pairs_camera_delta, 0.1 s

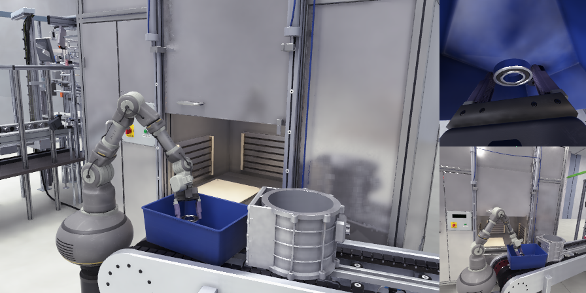R -128 299 1558, 15 96 -25, 94 -6 34, 79. Camera 931, 2 -98 -21

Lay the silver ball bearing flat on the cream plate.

position x=+3 y=-78 z=-6 rotation rx=+0.1 ry=-1.7 rz=-0.4 grip=-10
